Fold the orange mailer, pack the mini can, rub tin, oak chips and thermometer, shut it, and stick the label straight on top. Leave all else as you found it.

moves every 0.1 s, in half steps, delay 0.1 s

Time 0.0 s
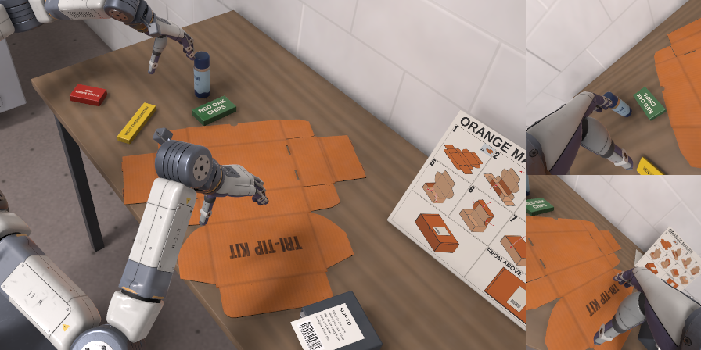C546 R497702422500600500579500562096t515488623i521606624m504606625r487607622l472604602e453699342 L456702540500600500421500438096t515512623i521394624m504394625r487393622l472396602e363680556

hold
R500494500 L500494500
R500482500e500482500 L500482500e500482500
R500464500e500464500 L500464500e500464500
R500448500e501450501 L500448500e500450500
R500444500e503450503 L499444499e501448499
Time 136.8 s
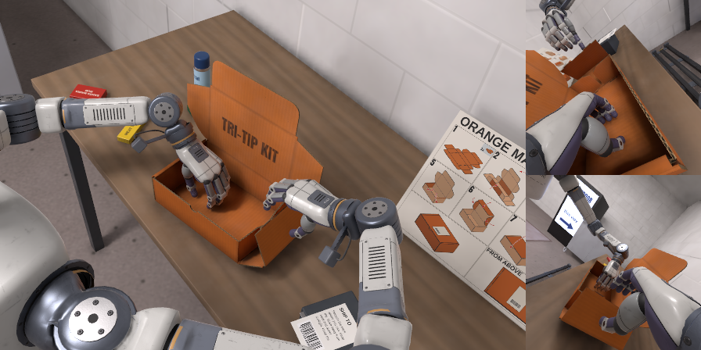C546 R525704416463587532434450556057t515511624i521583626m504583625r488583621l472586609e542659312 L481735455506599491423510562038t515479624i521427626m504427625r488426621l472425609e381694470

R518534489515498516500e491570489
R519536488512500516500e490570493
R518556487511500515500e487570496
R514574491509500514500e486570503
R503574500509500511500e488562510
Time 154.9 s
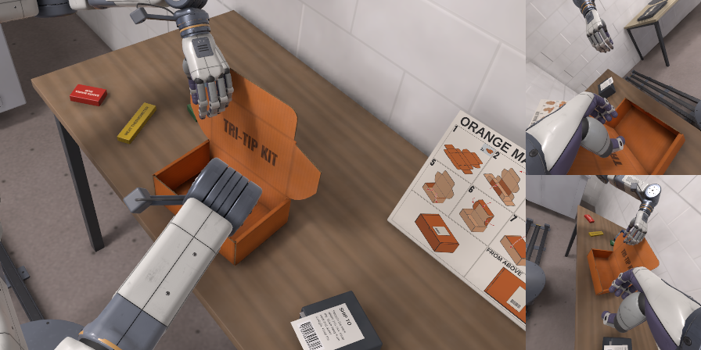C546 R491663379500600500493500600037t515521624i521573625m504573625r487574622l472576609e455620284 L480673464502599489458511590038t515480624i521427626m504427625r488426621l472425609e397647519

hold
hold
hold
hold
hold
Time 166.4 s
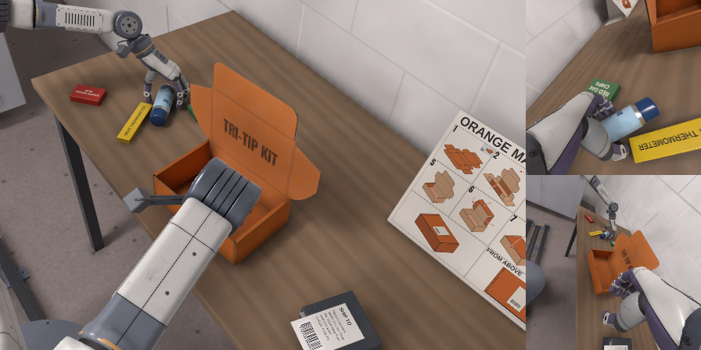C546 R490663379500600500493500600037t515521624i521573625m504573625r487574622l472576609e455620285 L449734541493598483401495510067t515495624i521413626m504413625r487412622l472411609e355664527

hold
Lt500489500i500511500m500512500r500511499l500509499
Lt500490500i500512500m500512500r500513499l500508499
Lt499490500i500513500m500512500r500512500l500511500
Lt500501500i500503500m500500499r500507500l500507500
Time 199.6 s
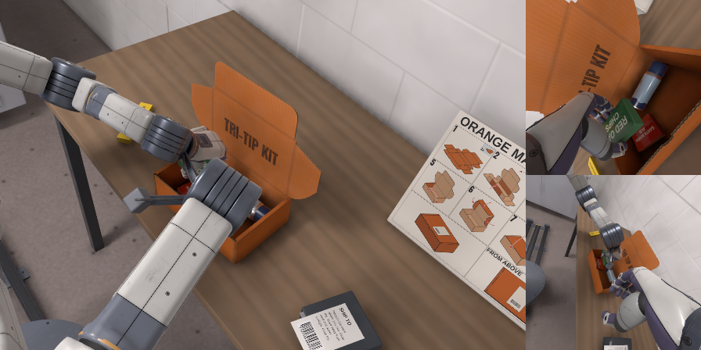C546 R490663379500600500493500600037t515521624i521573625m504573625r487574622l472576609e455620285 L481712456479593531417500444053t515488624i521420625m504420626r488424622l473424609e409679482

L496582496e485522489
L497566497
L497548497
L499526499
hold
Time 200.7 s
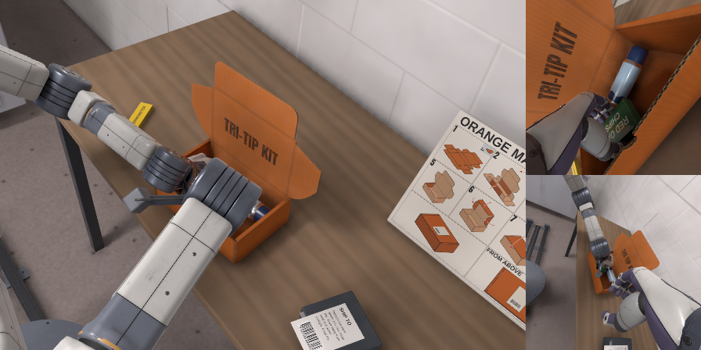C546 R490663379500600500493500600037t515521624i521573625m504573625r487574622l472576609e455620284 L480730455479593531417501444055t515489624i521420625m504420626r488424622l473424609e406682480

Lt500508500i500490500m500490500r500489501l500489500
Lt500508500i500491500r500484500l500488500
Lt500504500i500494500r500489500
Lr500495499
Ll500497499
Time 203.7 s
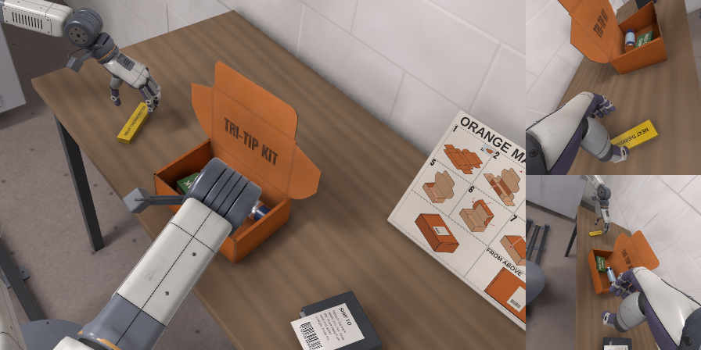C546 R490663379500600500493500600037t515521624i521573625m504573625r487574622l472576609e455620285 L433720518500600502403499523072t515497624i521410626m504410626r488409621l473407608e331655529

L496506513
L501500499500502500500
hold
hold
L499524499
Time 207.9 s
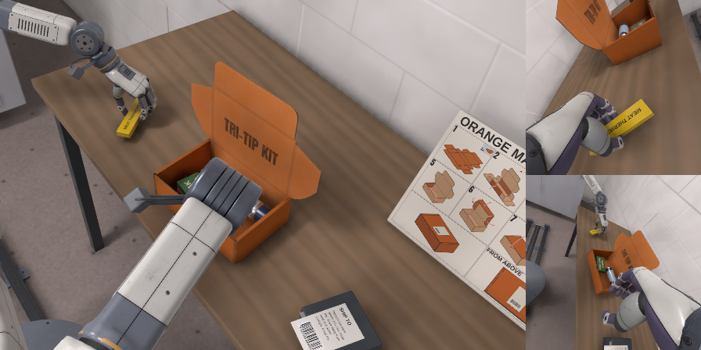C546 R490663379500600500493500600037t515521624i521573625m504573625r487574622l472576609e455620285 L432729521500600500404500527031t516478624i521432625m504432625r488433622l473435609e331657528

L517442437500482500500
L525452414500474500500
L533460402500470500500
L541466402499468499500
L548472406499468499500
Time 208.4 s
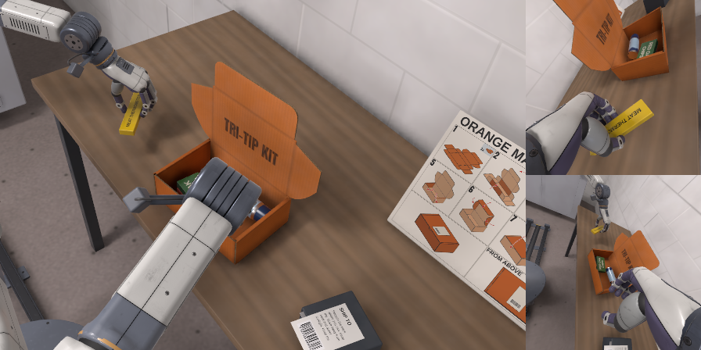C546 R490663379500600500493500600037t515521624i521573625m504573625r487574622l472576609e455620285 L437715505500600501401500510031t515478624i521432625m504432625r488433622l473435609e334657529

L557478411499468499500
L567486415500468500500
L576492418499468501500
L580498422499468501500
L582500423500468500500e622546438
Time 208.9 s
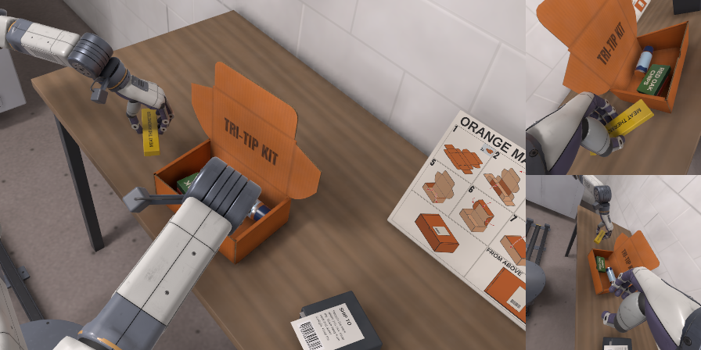C546 R490663379501600500493500600037t515521624i521573625m504573625r487574622l472576609e455620285 L451710484500600500401500483031t515478624i521432625m504432625r488433622l473435609e356673522

L583500421501468499500e620536431
L583500421501470499500
L583500424500470500500
L583500424500470500500
L585500423500468500500
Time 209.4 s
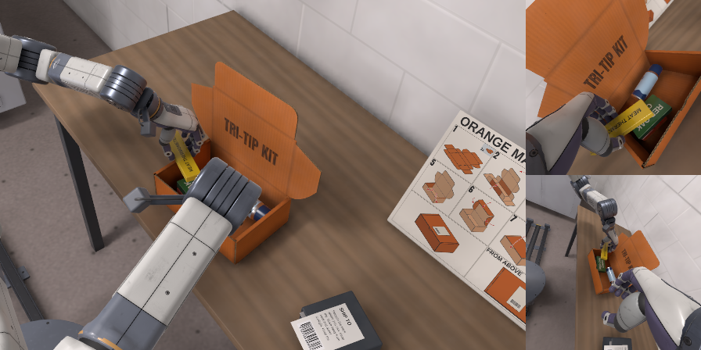C546 R490663379501600500493500600037t515521624i521573625m504573625r487574622l472576609e455620285 L471710465500600500409500458031t515478624i521432625m504432625r488433622l473435609e384682504

L565500438500476500500e579494426
L535498465500486500500
hold
hold
hold
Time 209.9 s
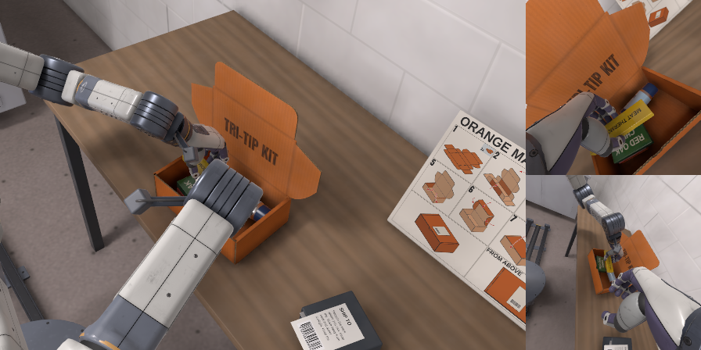C546 R491663379500600500493500600037t515520624i521573625m504573625r487574622l472576609e455620285 L484710453500600500418500443031t515478624i521432625m504432625r488433622l473435609e400682490

hold
hold
L501502499
L501502499
hold
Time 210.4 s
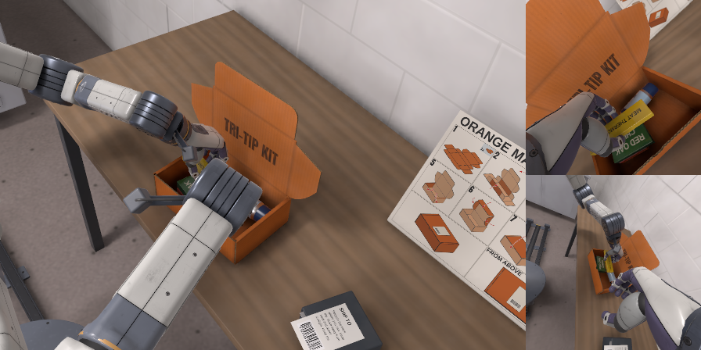C546 R490663379500600500493500600037t515521624i521573625m504573625r487574622l472576609e455620285 L484710453500600500418500443031t515478624i521432625m504432625r488433622l473435609e400682490

hold
hold
L499524499
L497548497
L494564497
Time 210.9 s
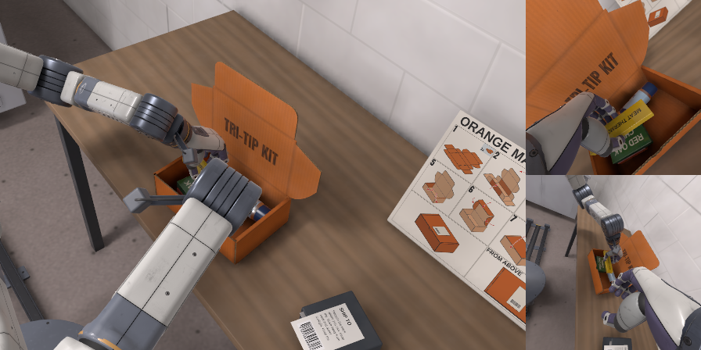C546 R490663379500600500493500600037t515521624i521573625m504573625r487574622l472576609e455620284 L484713453500600500417500444031t515478624i521432625m504432625r488433622l473435609e400683489

L496558496
L496546496
L497534497
L499518499
hold
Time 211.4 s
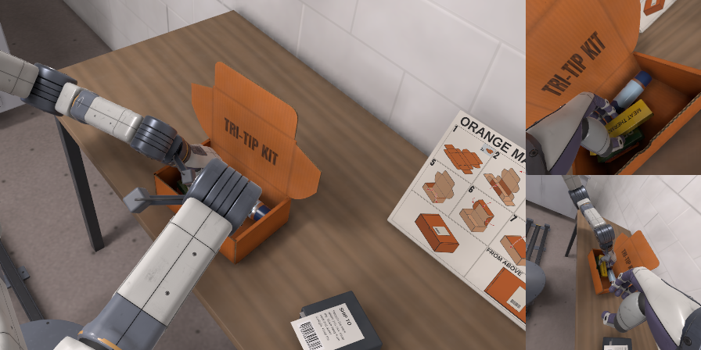C546 R490663379500600500493500600037t515521624i521573625m504573625r487574622l472576609e455620285 L483725452500600500418500443031t515478624i521432625m504432625r488433622l473435609e396687487

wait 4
L500498500t499488498i499505499m501503499r500503499
hold
hold
Lt499494499i500503500m500502500r500501500
Lt500500499i501500500m499500500r500499500
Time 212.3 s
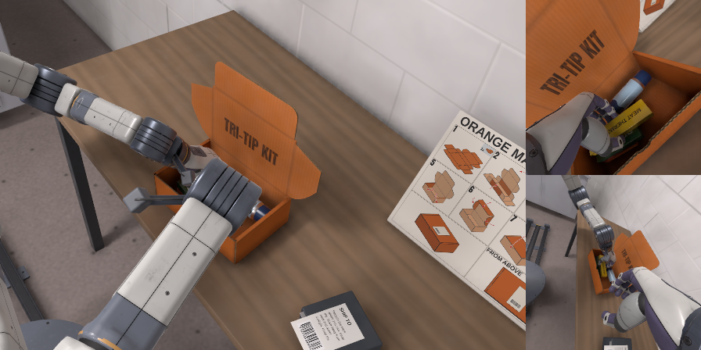C546 R490663379500600500493500600037t515521624i521573625m504573625r487574622l472576609e455620285 L483725452500600500418500443031t515478624i520431626m504432625r487433622l473435609e395688487

Lt500502500i501498500m499498500r500497500l500498500
Lt500504500i500496500m500496500r500496500l500495500
Lt500509500i500489500m500489500r500488500l500487500
Lt500507500i500491500l500487500
Lt500504500l500489500
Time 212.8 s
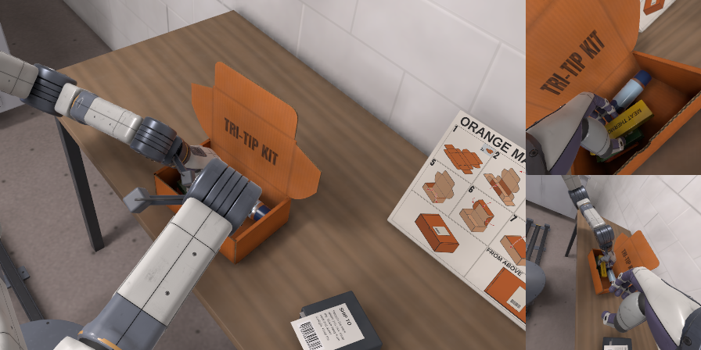C546 R490663379500600500493500600037t515521624i521573625m504573625r487574622l472576609e455620285 L483725452500600500418500443041t515482624i521427626m504427625r487428622l473430609e395687487

Lm500498500r500498500l500494500
Lt500499500
hold
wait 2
L500486503
L502460504
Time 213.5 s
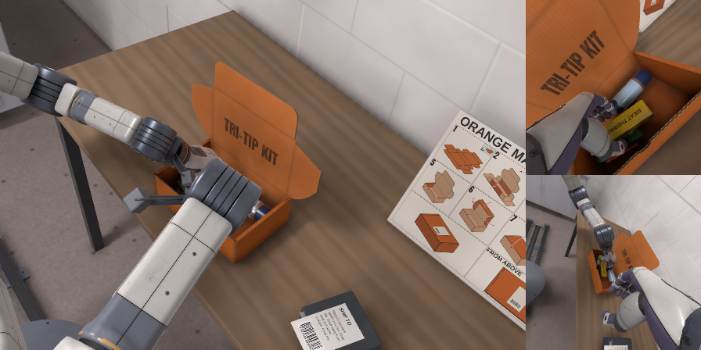C546 R490663379500600500493500600037t515521624i521573625m504573625r487574622l472576609e455620285 L483725452500600500418500443051t515486624i521420626m504420625r487420622l473418609e395687487

L499436510500502500500e514478521
L492424517500508500500
L470432532500516500500
L443452551500528500500
L419472567500536500500
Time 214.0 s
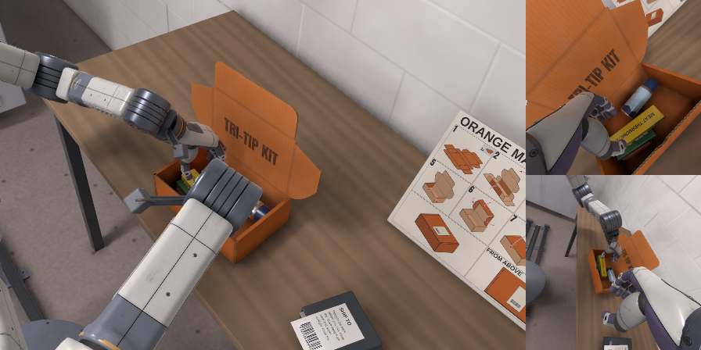C546 R491663379500600501493500600037t515521624i521573625m504573625r487574622l472576609e455620284 L480710456500600500414500450051t515486624i521420626m504420625r487420622l473418609e396683493

L411480573500542500500e395476599
L407480575500544500500
L408480573500544500500
L408482573500542500500
L408482573500542503500
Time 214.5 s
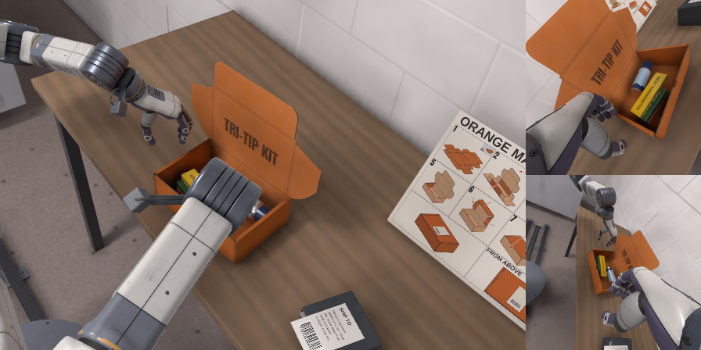C546 R490663379500600501493500600037t515521624i521573625m504573625r487574622l472576609e455620285 L458705474501600500401501483051t515486624i521420626m504420625r487420622l473418609e371677515

L407482575500544503500
L407480575499544501500
L408482576500544500500
L407482575500544500500
L407482575499544501500
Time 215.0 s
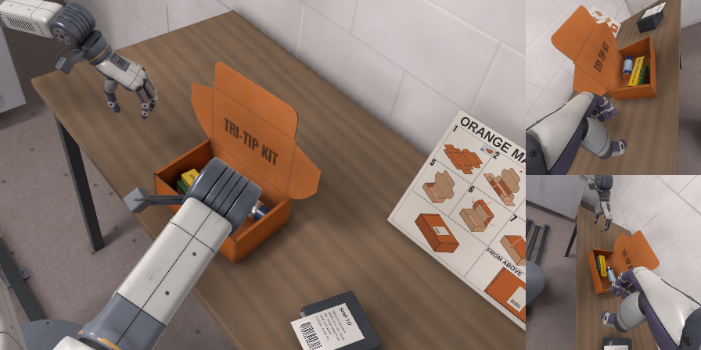C546 R490663379500600501493500600037t515520624i521573625m504573625r487574622l472576609e455620285 L436700492500600501402500519051t515486624i521420626m504420625r487420622l473418609e339660529

L410482575499542501500
L428486561500534500500
L460492534
hold
hold
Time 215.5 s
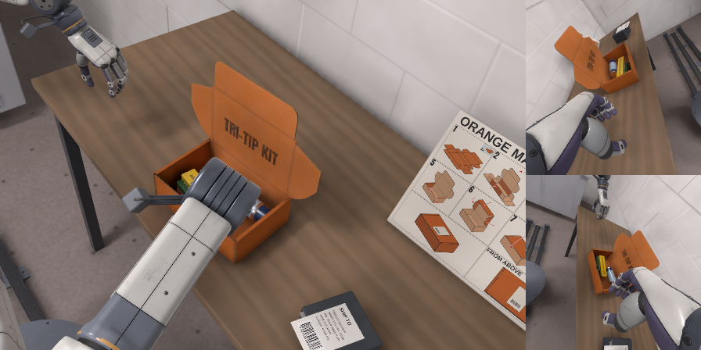C546 R490663379501600500493500600037t515521624i521573625m504573625r487574622l472576609e455620285 L419697505501600500410501544050t515486624i521420626m504420625r487420622l473418609e318641529

hold
hold
hold
hold
L499502499
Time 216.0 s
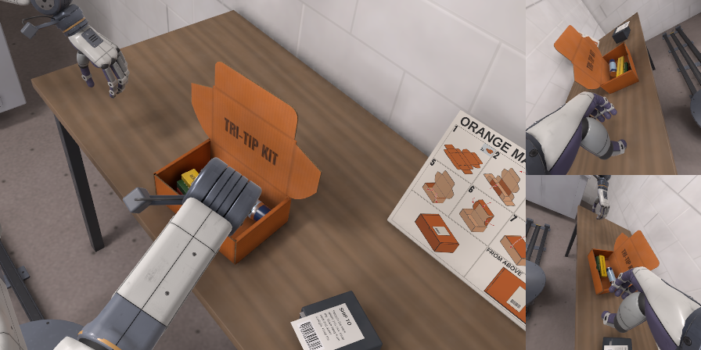C546 R490663379501600500493500600037t515521624i521573625m504573625r487574622l472576609e455620285 L419697505500600500410500544050t515486624i521420626m504420625r487420622l473418609e318641529

hold
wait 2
B500500501
B500497511
B500493528
B501488546
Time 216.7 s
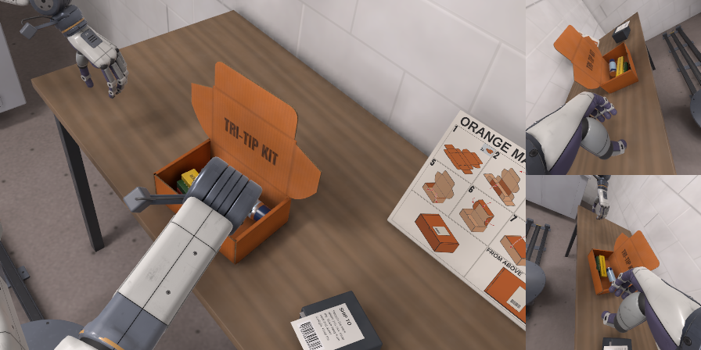C546 R491663380501600500492500600037t515520624i521573625m504573625r487574622l472576609e456620285 L418697505500600500410500543050t515486624i521420626m504420625r487420622l473418609e317641528

B501486557
B500485558
B499488550
B499491535
hold
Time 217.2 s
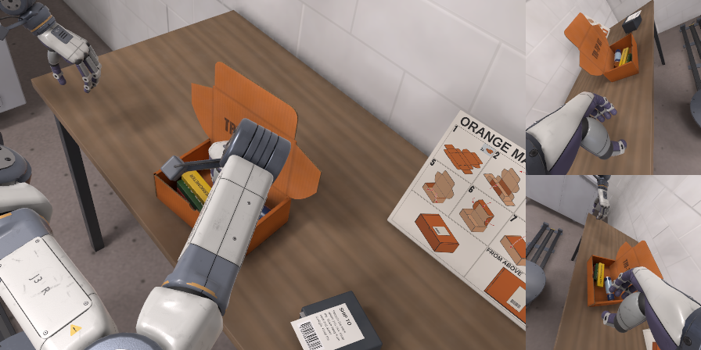C546 R495663398500600500474500597037t515521624i521573625m504573625r487574622l472576609e479620298 L402697507500600500403500526050t515486624i521420626m504420625r487420622l473418609e297641512

hold
hold
hold
hold
hold
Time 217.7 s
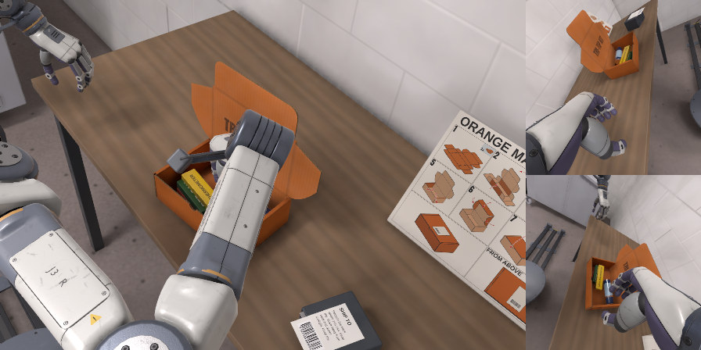C546 R496663400500600500472500596037t515521624i521573625m504573625r487574622l472576609e482620300 L399697508500600500403500523050t515486624i521420626m504420625r487420622l473418609e295641509

hold
L504496498500498500500t500499500i500502500m500502500r500501500
L529474489501490496500t500496500m500501500r500504500l500504500
L559448478502482491500t501484498i500508499m500504499
L577432470502476489500t500495500i500504500m500502500
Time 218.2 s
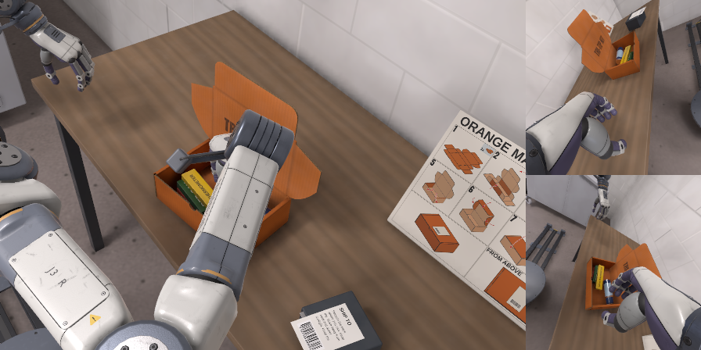C546 R495663400500600500472500596037t515521624i521573625m504573625r487574622l472576609e482620300 L401696507501600500402501521048t515485624i521422626m504422625r487421622l473419609e296642509

L581430468502476489500t501484497i500510498m500506499
L581430468502474489500t499506501i500499500m500501500
L581430468505474488500
L578430468504474490500i500495501
L578430468502476489500
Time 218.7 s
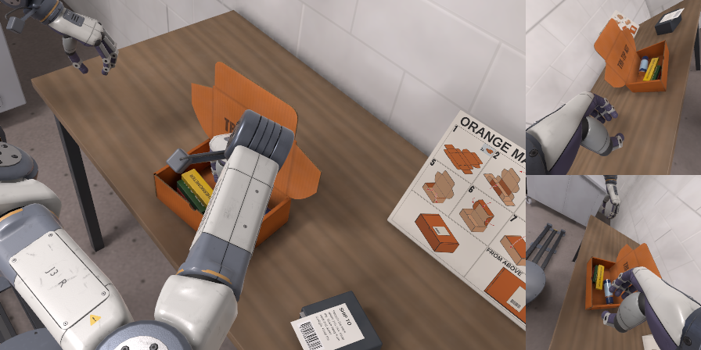C546 R496663400500600500472500596037t515521624i521573625m504573625r487574622l472576609e482620300 L420679500510599504400510501036t515477624i521427625m504425625r487424622l473422609e312650516

L578430468502476489500
L578432468504474487500
L581434468504474487500
L582438467502474489500
L585446467504476490500
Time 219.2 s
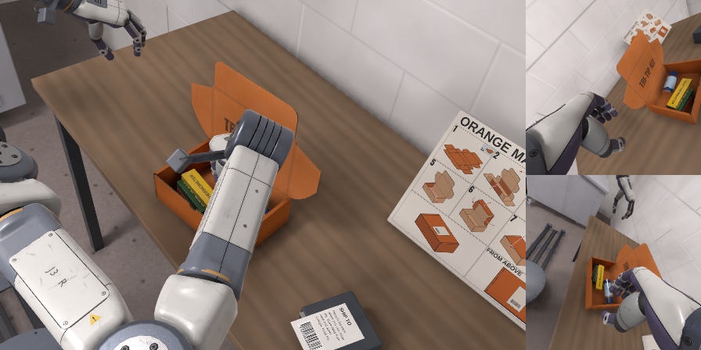C546 R496663400500600500472500596037t515521624i521573625m504573625r487574622l472576609e482620300 L440662492518598510404520480042t515481624i521425626m504425625r487424622l473422609e341654520

L586456465504476490500e628478485
L593466464505476488500e624480475
L595478462504474487500e616484465
L599488460504474487500
L599496460502474489500
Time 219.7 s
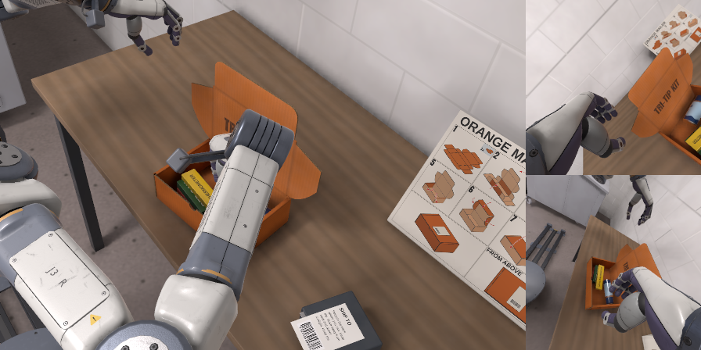C546 R496663400500600500472500596037t515521624i521573625m504573625r487574622l472576609e482620300 L462652484524596517413529461042t515481624i521425626m504425625r487424622l473422609e372650516

L602500460502476489500
L603500459505476488500
L603502459505476488500e593482431
L603502459504476487500e588474428
L603502459502474489500e581452430
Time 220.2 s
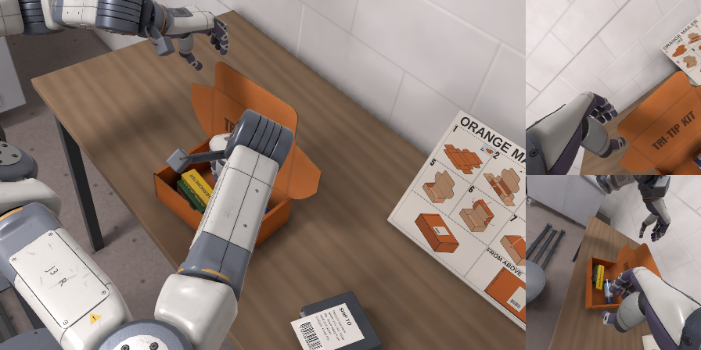C546 R496663400500600500472500596037t515521624i521573625m504573625r487574622l472576609e482620300 L487651475528593525426538445042t515481624i521425626m504425625r487424622l473422609e398648501

L597502462502476489500e574434432
L563498476502484491500e546446456
L525500490
L501500501
hold
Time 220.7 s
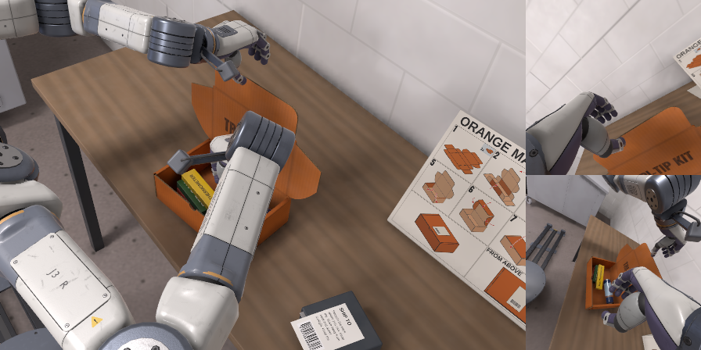C546 R496663400500600501472500596037t515520624i521573625m504573625r487574622l472576609e482620300 L505651467530590532438544435042t515482624i521425626m504425625r487424622l473422609e412637488

hold
hold
hold
L503500500
L503500500
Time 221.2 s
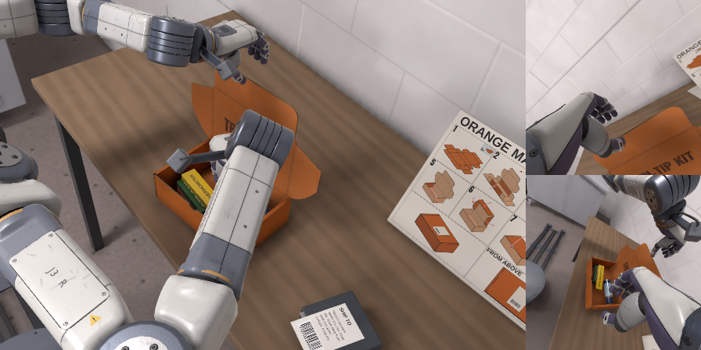C546 R496663400500600501472500596037t515521624i521573625m504573625r487574622l472576609e482620300 L505651468531590532438544435042t515482624i521425626m504425625r487424622l473422609e412637488

hold
hold
hold
L499520499t500487500i500512500m500511500r500512500l500511500e500492503
L499538499e496492507
L500550500t500487500i500513500m500512500r500513500l500511500e493492510
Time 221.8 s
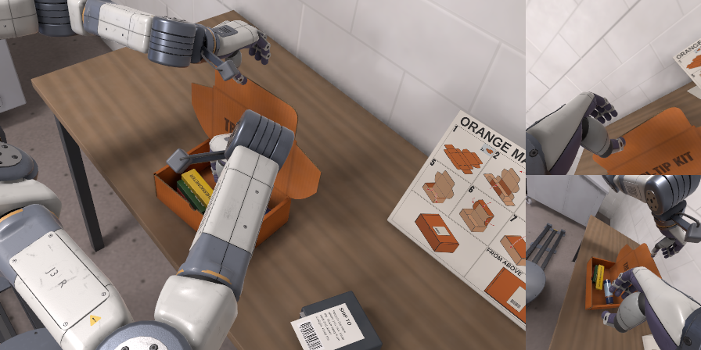C546 R496663400500600501472500596037t515521624i521573625m504573625r487574622l472576609e482620300 L505652467530590532438544435038t515480625i521427626m504426625r487426622l473424610e412637488

L500548500t500495500m500505500e496492507
L499550499t500499500i500501500l500504500e496504504
L499546499t501494498i500504499m500502500e496514502
L499532499t500499500i500501500e497516500
Le500504500
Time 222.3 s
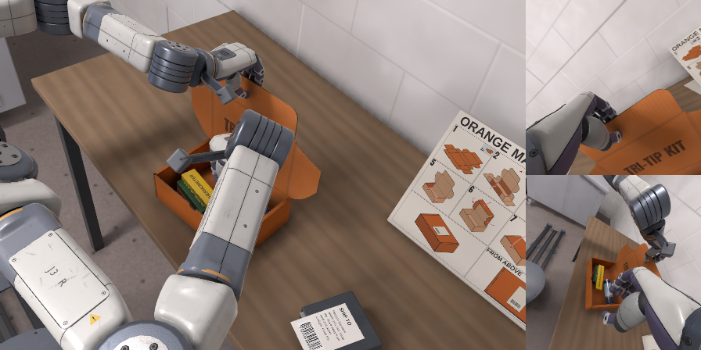C546 R496663400500600501472500596037t515521624i521573625m504573625r487574622l472576609e482620300 L505664467531590532438544435014t515467624i521439626m504438625r487439622l473436609e411637490

Li500499500
hold
hold
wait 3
L499498501
hold
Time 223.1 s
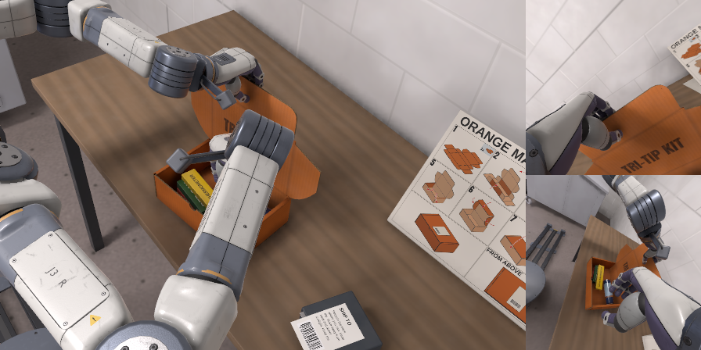C546 R496663400500600500472500596037t515521624i521573625m504573625r487574622l472576609e482620300 L505666467531590532438544435013t515467625i521440625m504439625r487439622l473436609e411637490

hold
hold
Lt500494500i500505500m500505500r500506500l500506500
hold
Lt500494500i500505500m500505500r500506499l500506500
Lt500499499i500505500m500505500r500506499l500501499
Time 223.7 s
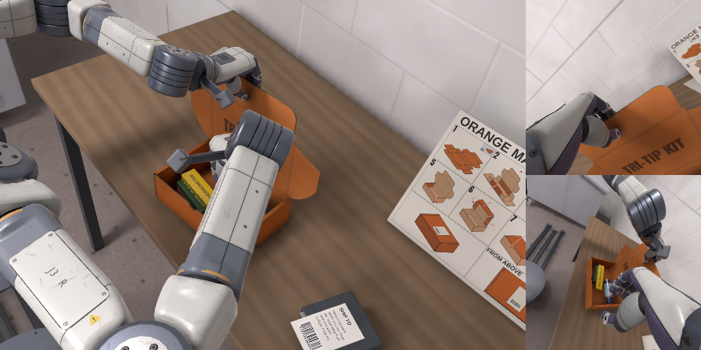C546 R496663400500600500472500596037t515521624i521573625m504573625r487574622l472576609e482620300 L505665467531590532438544435005t515464625i521444625m504443625r487444622l472440610e410637490

Li500505500m500505500
Lt500497499i500503500m500503500r500501500l500502499
Lt502479493i499507496m501502498r501503499l500501500
Lt505463483i498515492m501505496r501504498
Lt507454473i498521488m501509494r501506497l501502500
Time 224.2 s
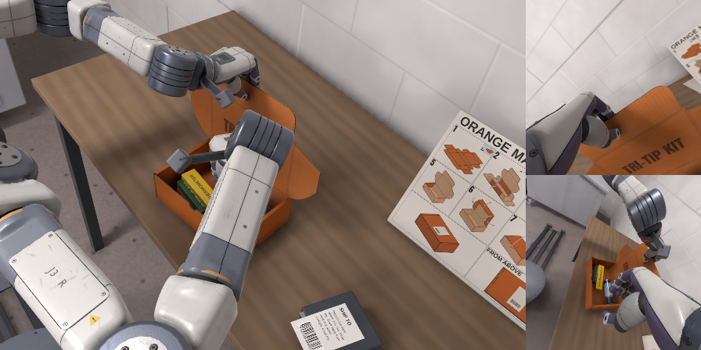C546 R496663400500600501472500596037t515521624i521573625m504573625r487574622l472576609e482620300 L505666467530590532438544435000t515463625i521448625m504447625r487447622l472441609e410637490

Lt507457474m501510494r501507497l501504499
Lm501511494
Lt507459475m500511494
hold
Lt506459475r501507497
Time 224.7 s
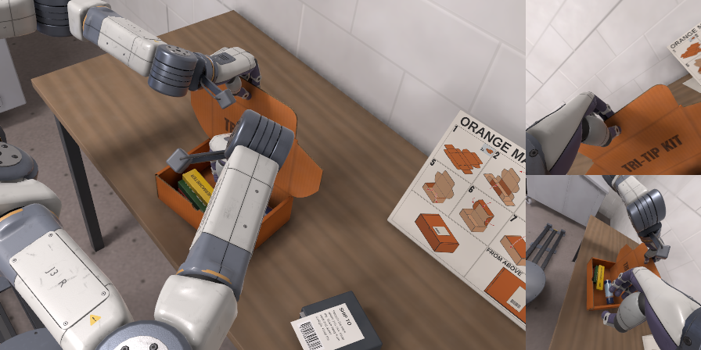C546 R496663400500600500472500596037t515521624i521573625m504573625r487574622l472576609e482620300 L505666468530590531438544435000t515460624i521448625m505447624r487447622l473443609e410637490

hold
hold
R514506505505510510500 L493504490511496491500
R530512511509520519500 L487508482520494481500
R542516514512526528500 L483512477527494473500
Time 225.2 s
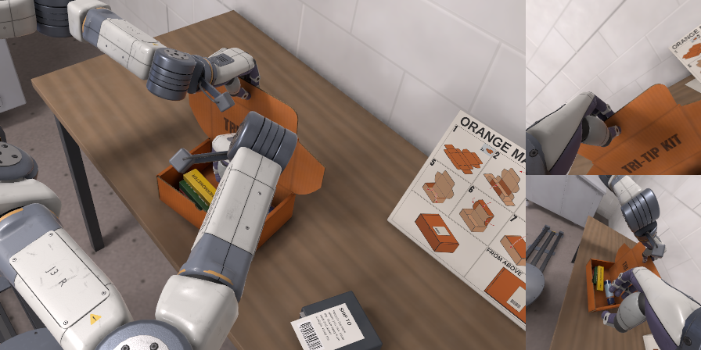C546 R497664401497600502476497597037t515521624i521573625m504573625r487574622l472576609e482620300 L504666467533588536440548436000t515460624i521448625m503448624r487448621l473443609e410637490

R542518514512526528500 L485516481527494473500e504526487
R540516515512526528500 L492524488529496475500e502542483
R539518514512526525500 L498534496529498475500e498558482
R540518515514526526500 L504546504527498476500e494566480
R543520515512526528500 L507556507524498476500e489570479
